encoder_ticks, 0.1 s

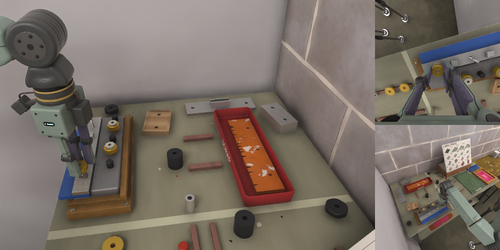R joints -53 112 81 109 67 91 -167, 671 -42 87, 0 0 -100, 94 33 0, 26. Torso joints 618. Base. Camera 391 -442 484, 71 39 -59, 47 -88 -3
1442,3319,2972,3293,2806,3079,143,26,618,0,0,2048

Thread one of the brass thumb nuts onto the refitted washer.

1443,3313,2976,3296,2813,3077,163,15,618,0,0,2048
